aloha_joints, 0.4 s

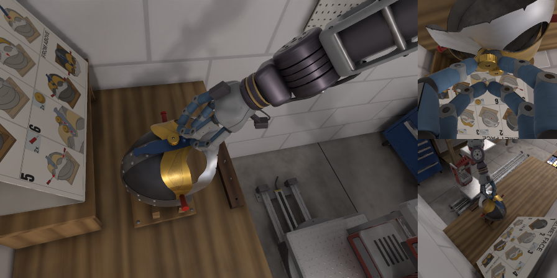R joints 40 33 114 101 14 150, 720 -370 282, 59 -18 -79, 29 96 0, 24, tips 18 -19 145, 18 21 145, -18 7 145, -18 -8 145. Torso joints 559. Base. Camera 821 -94 702, -26 -48 -83, -95 26 15
[0.699, 0.580, 1.982, 1.756, 0.251, 2.622, 0.19, 0.018, -0.019, 0.145, 0.018, 0.021, 0.145, -0.018, 0.007, 0.145, -0.018, -0.008, 0.145, 0.559, 0.000, 0.000, 0.000]

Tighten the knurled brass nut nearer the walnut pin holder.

[0.812, 0.674, 1.785, 1.100, 0.671, 2.705, 0.23, 0.019, -0.022, 0.146, 0.018, 0.023, 0.146, -0.018, 0.017, 0.146, -0.018, -0.019, 0.146, 0.559, 0.000, 0.000, 0.000]
